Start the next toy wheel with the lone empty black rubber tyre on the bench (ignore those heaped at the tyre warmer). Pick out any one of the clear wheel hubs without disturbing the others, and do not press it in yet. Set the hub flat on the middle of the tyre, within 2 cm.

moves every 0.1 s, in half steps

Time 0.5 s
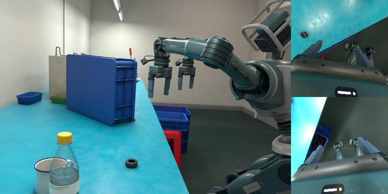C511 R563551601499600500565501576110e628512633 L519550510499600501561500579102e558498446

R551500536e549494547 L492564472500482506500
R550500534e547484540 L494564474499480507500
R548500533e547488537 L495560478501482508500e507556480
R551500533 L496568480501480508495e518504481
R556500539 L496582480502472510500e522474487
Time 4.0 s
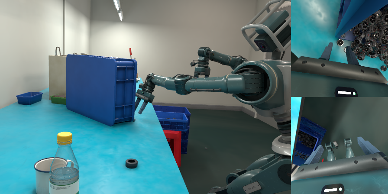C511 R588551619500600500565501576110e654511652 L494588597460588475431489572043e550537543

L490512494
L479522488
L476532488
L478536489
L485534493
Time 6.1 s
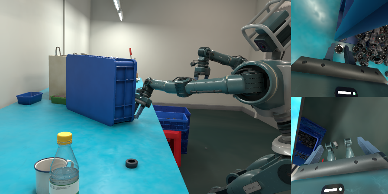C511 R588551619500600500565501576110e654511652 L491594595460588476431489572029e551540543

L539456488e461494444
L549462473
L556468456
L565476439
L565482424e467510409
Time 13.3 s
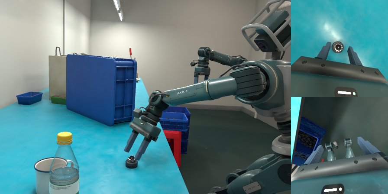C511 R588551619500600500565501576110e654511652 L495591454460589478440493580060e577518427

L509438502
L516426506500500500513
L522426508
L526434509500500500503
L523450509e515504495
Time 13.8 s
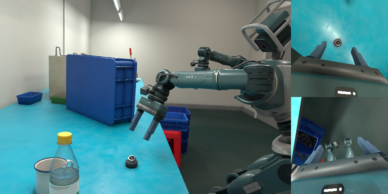C511 R588551619500600500565501576110e654511652 L500572456460589478440493580080e583515424

L516466506e508508496
L507482504e503498500
Le499498502
hold
hold
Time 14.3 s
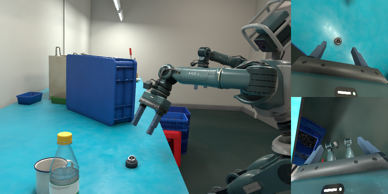C511 R588551619500600500565500576110e654511652 L502569456460589478440493580080e585516424

hold
hold
hold
hold
hold
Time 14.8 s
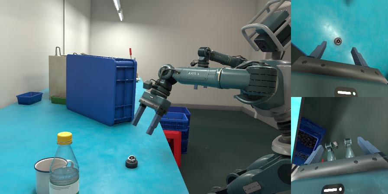C511 R588551619500600500565501576110e654511652 L502569456460589478440493580080e585516424

hold
hold
L498508499503498497486
L496516499505496491460
L493524499509492487460
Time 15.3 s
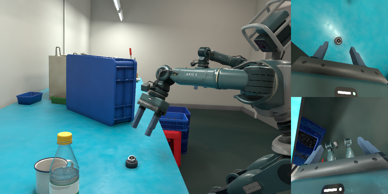C511 R588551619500600500565501576110e654511652 L501571456464591480438493578065e583516424

L491528498513490482460
L491530495515490479460
L493532496518490476460
L493532499518488476460
L492530501517488477467
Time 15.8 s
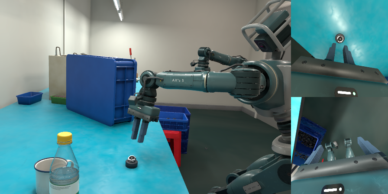C511 R588551619500600500565501576110e654511652 L499580455487599492429496570020e575519428

L491528498512490479500
L491526498511492483500
L490530497509494487500
L490534497505496491500
L491534498
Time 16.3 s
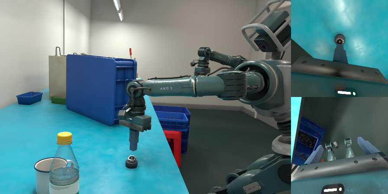C511 R588551619500600500565501576110e654511652 L496589455500600500424500565000e567521432

L494530498
L497522497
L498514499
L500508500
hold
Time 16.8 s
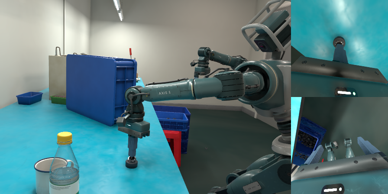C511 R588551619500600500565501576110e654511652 L495593454500600500424500566000e566522433

L500500500
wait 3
L500502500
L500504500
L500504500
L500504500
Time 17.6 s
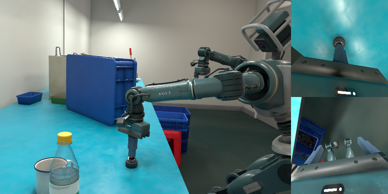C511 R588551619500600500565501576110e654511652 L495594454500600500424500565000e566522433

L500504500
L500504500
L500504500
hold
L500502500
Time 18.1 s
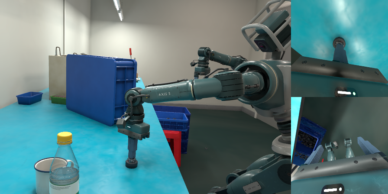C511 R588551619500600500565501576110e654511652 L495595454500600500424500565000e566522433

L500504500
hold
L500506500
L500508500
L500500500
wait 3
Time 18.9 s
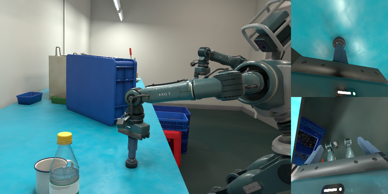C511 R588551619500600500565501576110e654511652 L495595454500600500424500566000e566522433

hold
hold
L500492500
L500480500500500500510
L500462500
L504448501500500500540
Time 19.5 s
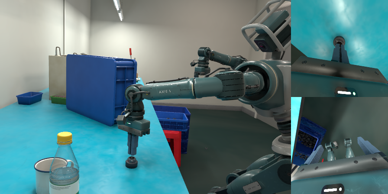C511 R588551619500600500565501576110e654511652 L495590454500600500424500566008e567522433

L512436505500500500537
L518426507500500500540
L523428509501500498540
L526438509501500498540
L522454508500500500536
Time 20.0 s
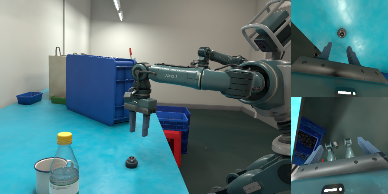C511 R588551619500600500565500576110e654511652 L501571456500600500424500566053e571519430

L513472506
L506486502
L503496500
hold
hold
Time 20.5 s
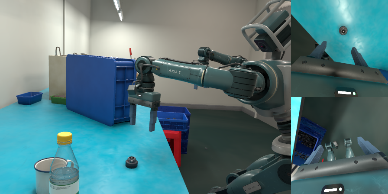C511 R588551619500600500565501576110e654511652 L502567457500600500424500566080e573519429

hold
hold
hold
hold
hold
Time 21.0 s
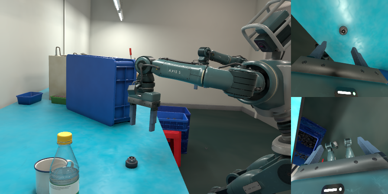C511 R588551619500600500565501576110e654511652 L502568457500600500424500566080e573519429

hold
hold
hold
hold
hold
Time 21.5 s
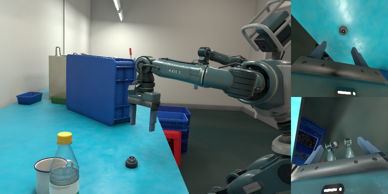C511 R588551619500600500565501576110e654511652 L502568457500600500424500566080e573519429

hold
hold
hold
hold
hold
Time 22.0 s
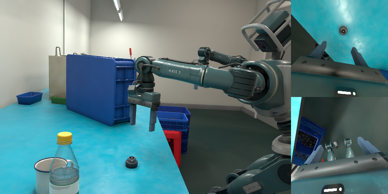C511 R588551619500600500565501576110e654511652 L502568457500600500424500566080e573519429

done
